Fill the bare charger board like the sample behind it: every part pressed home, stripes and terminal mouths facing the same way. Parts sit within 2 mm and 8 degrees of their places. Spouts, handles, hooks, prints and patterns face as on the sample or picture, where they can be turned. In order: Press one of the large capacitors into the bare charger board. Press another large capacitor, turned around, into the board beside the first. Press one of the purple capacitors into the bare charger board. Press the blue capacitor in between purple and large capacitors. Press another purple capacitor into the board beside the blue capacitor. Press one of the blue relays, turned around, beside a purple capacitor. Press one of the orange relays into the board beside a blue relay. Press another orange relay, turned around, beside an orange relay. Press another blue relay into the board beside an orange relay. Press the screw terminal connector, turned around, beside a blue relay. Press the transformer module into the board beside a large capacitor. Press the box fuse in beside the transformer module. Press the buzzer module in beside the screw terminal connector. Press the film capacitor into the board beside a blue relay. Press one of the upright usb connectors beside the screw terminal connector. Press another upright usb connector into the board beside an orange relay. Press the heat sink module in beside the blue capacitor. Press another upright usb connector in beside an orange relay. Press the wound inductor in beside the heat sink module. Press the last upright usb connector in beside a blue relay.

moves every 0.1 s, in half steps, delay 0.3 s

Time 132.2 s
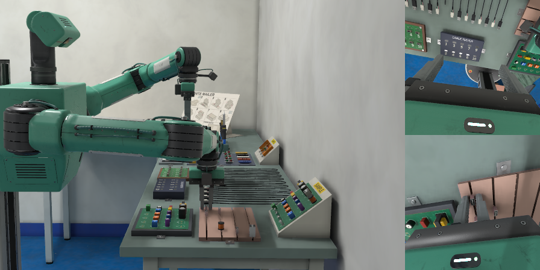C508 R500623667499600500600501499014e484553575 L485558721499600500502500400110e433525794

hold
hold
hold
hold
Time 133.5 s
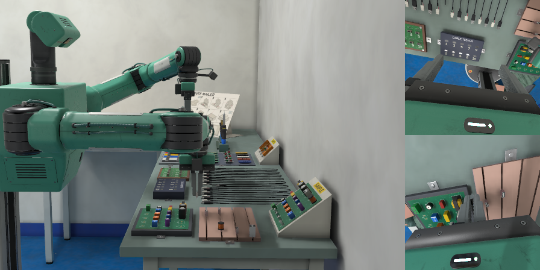C508 R487610661499600500600501499005e483546568 L485558721499600500502500400110e433525794

R398504461
R407518464
R421532470e498514488
R452536481e501516496
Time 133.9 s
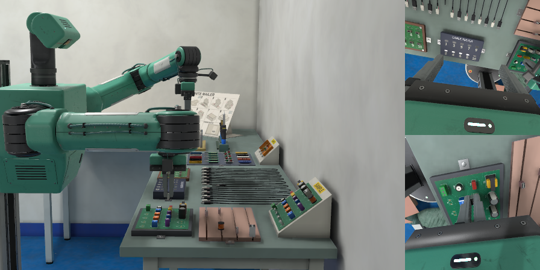C508 R466610653499600500600501499005e482545561 L485558721499600500502500400110e433526794

R481532491e499520498
R495518497
R497504499
hold
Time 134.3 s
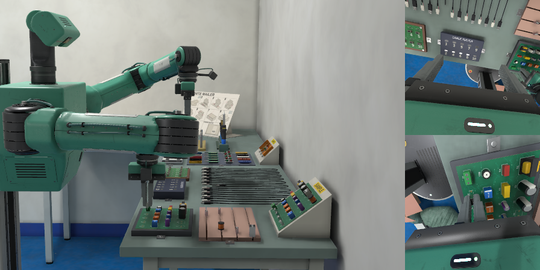C508 R455616648499600500600501499005e481548560 L485558721499600500502500400110e433525794

hold
R499502498
R499506498500498500500
R499508496
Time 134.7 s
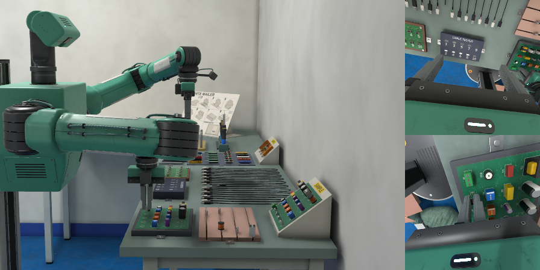C508 R454618648499600499600501499005e481550560 L485558721499600500502500400110e433525794

R497508497
R497510499
R498516501
R498522501
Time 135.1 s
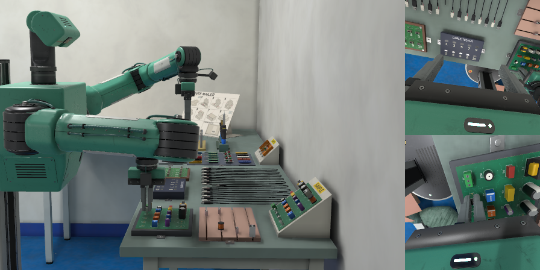C508 R455619648499600500600501500005e481550560 L485558721499600500502500400110e433525794

R497526499
R497522497
hold
hold
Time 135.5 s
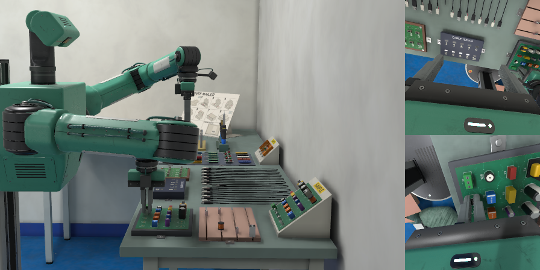C508 R455621648499600499600501500005e481551560 L485557721499600500502500400110e433525794

hold
R497510499
R499500498500500500510
R497498499500500500509
R497498499
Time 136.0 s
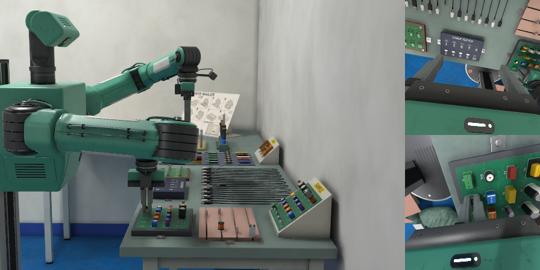C508 R455621648499600499600501500005e481552560 L485558721499600500502500400110e433525794

hold
hold
hold
hold
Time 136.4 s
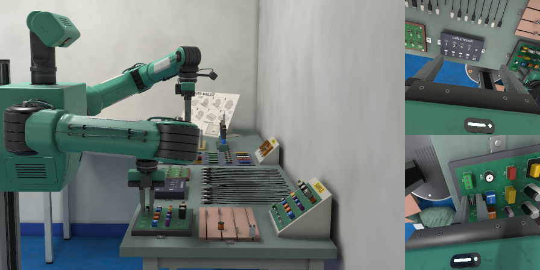C508 R455621648499600499600501500014e481551560 L485558721499600500502500400110e433525794

R497484499
R499468498
R511460501
R526460502
R557474507500502500500
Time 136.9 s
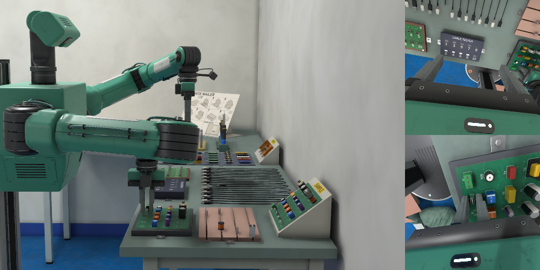C508 R455618648499600499600501500014e481550560 L485558721499600500502500400110e433525794

R585490511
R598498513502504499500e499498498
R598500513502506499500e502494506
R601498514e504502513
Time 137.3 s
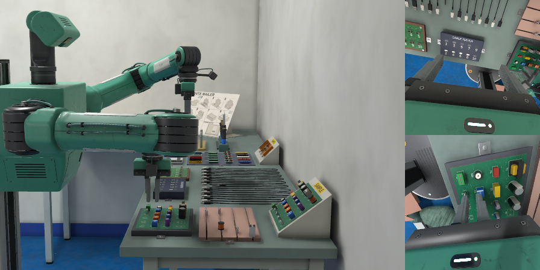C508 R464612650499600499600501499014e481546559 L485558721499600500502500400110e433525794

R598498513499504498500e505506522
R598500513499504498500e506506525
R599500515500504500500e508506531 Le504498499
R590508512502504499500e510512531
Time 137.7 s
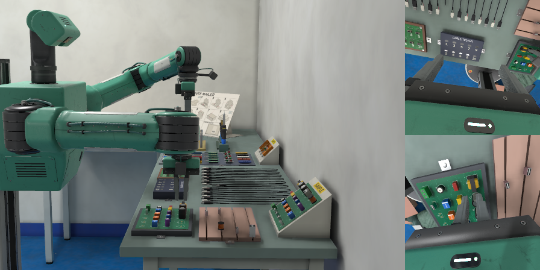C508 R483612653498600500600502496014e481546560 L485557721499600500502500400110e433524794

R572524509e507514529
R543534503e505520522
R517528501e502520512 Le504506499
R502516499e502512506
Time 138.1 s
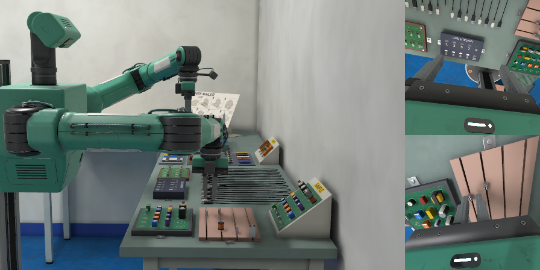C508 R507614657498600500600502493014e483548568 L485557721499600500502500400110e433525794

Re501506504 Le504498499
R496498499499502498500
hold
R497502497500500500500
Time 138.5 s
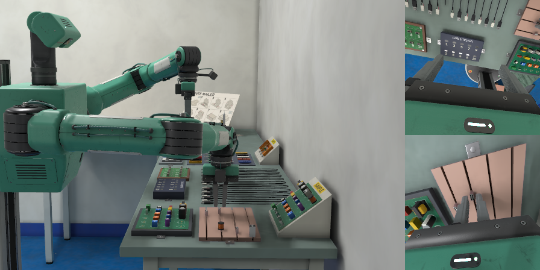C508 R511619658498600500600502493014e483550569 L485558721499600500502500400110e433526794

hold
R499500498
R497508499500498500500
R497516497500496500500
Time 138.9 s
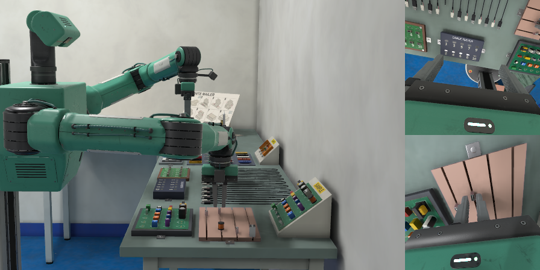C508 R511619658498600500600502492014e483550569 L485558721499600500502500400110e433525794

R499516496
R499514498
hold
R497500499
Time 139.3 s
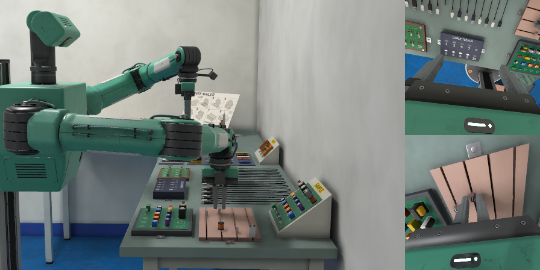C508 R511621658498600500600502494014e483552569 L485558721499600500502500400110e433525794

R497498499500500500485
hold
hold
hold
hold
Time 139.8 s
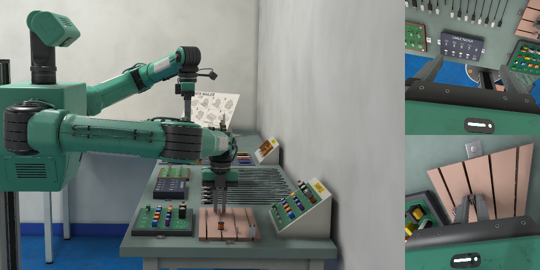C508 R511623658498600500600502494014e483553569 L485558721499600500502500400110e433525794

hold
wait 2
R497482499
R495466497
R481446491
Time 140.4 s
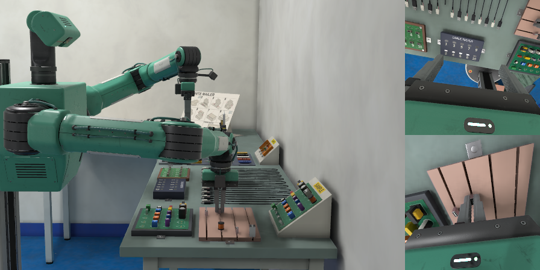C508 R511623658498600500600502494005e483553569 L485558721499600500502500400110e433525794

R462436487
R437446478500498500500e491468465 Le503500497
R411470469e489476457
R397488467500496500500
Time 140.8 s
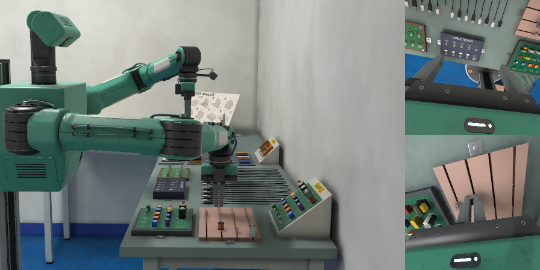C508 R508614657499600500600501494005e483548566 L485558721499600500502500400110e433525794

R395496466
R394498464501496502500
R395500466
R395502466499498503500e491498471
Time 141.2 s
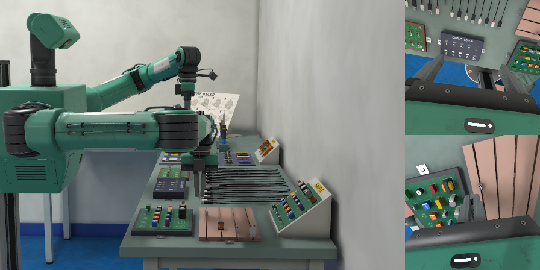C508 R489608651499600500600501496005e480544556 L485558721499600500502500400110e433526794

R397506467499496503500e492498482
R407524470
R428542477
R458540486
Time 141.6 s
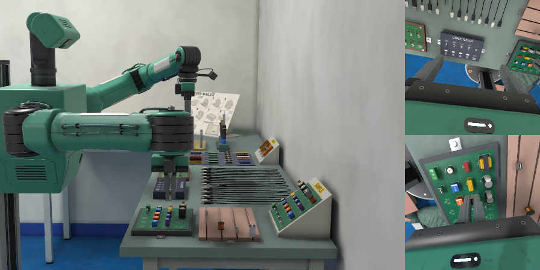C508 R467608643499600500600501498005e478543550 L485557721499600500502500400110e433525794

R483534493
R495518497
R497506499
hold
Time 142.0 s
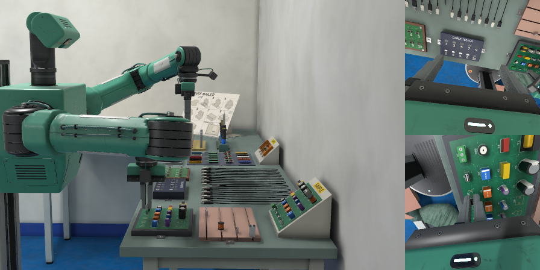C508 R455615639498600500600502499005e478548549 L485558721499600500502500400110e433525794

hold
R498502501
R498508501501498497500
R499510496
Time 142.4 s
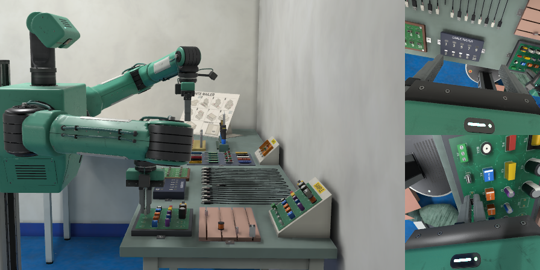C508 R455618638498600499600502499005e478550549 L485558721499600500502500400110e433525794

R498508494500500500500
R497510499
R498516501
R498524501
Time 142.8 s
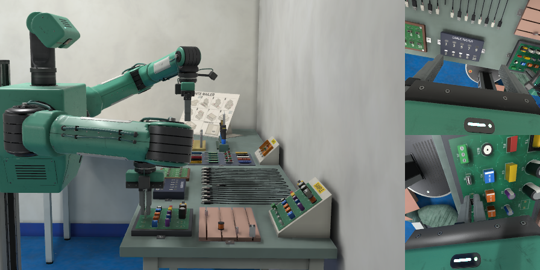C508 R455619639499600500600501500005e478551549 L485558721499600500502500400110e433525794

R497532499
hold
hold
hold
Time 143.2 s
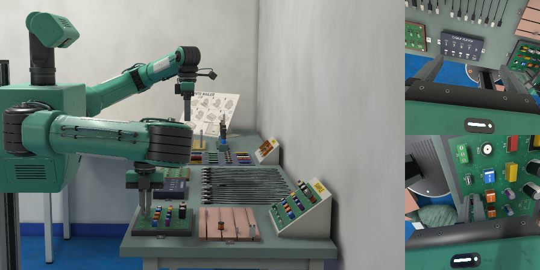C508 R455620639499600499600501500006e478551549 L485557721499600500502500400110e433525794

R499510498500500500500
R499500498500500500510
R497498499500500500509
R497496499
hold
